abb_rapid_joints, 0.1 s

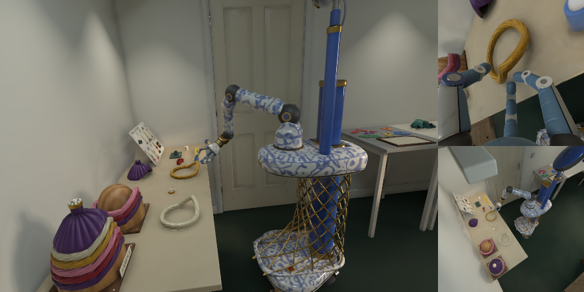R joints 35 65 -21 101 -71 -64 -153, 532 -297 65, 77 21 -60, -57 -16 -80, 33, tips 0 -47 147, 11 6 145, -11 7 147. Torso joints 584. Base. Camera 517 1127 610, -7 -95 -30, -99 10 -7
MoveAbsJ [34.7,64.5,-21.3,100.6,-71.0,-64.1,-153.1], vmax, fine, tool0;
g_MoveTo 32.8;
Set_thumb [0.0,-47.1,146.8];
Set_index [11.3,6.2,145.3];
Set_middle [-11.2,7.0,147.1];
Set_torso [584.2];
Set_base [0.0,0.0,0.0];

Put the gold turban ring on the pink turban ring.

MoveAbsJ [33.8,66.0,-20.4,98.8,-69.5,-62.8,-152.9], vmax, fine, tool0;
Set_index [11.2,6.2,145.4];
Set_middle [-11.0,7.0,147.1];
